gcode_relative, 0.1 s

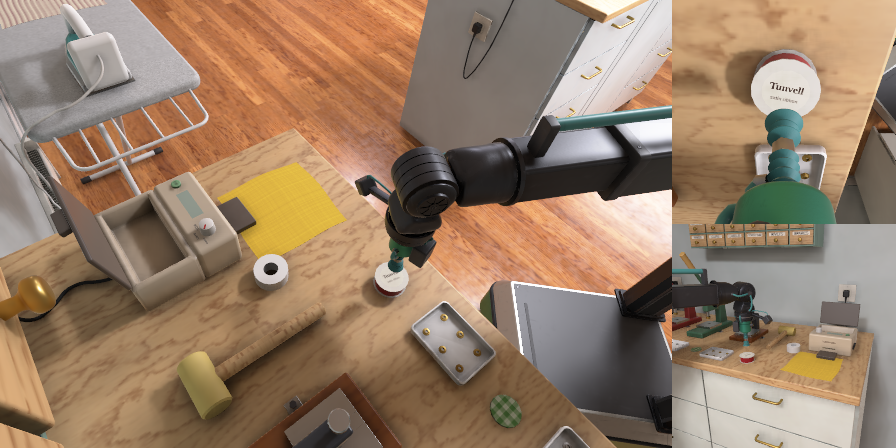R 736 223 60, 0 0 -100, -51 -86 0, 40. Camera 817 568 613, 3 -59 -80, -99 -13 6

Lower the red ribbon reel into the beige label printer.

G91 G1 X-2.7 Y-1.2 Z-9.1
